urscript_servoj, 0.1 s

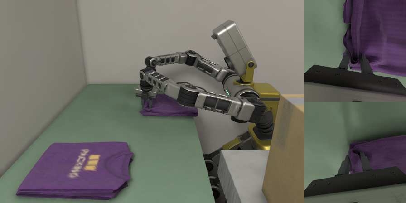R joints 116 30 -112 71 -65 84 -58, 550 -183 838, 6 8 -99, -100 -7 -7, 30. L joints 105 10 -94 59 -69 83 -50, 547 -8 838, 5 -26 -96, -98 16 -10, 30. Torso joints 175. Base. Camera 399 1213 1371, 9 -92 -38, -100 -9 -2
servoj([2.0188, 0.5252, -1.9474, 1.2316, -1.1374, 1.4745, -1.0114]) # right
rq_move(185) # right
servoj([1.8292, 0.1693, -1.6371, 1.0346, -1.2088, 1.4441, -0.8812]) # left
rq_move(185) # left
set_torso([0.175])
set_base([0.000, 0.000, 0.0000])

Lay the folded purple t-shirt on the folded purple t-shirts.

servoj([1.9914, 0.4761, -1.9396, 1.1262, -1.1362, 1.4888, -1.0609]) # right
servoj([1.8176, 0.1269, -1.6345, 0.9212, -1.2095, 1.4650, -0.9491]) # left
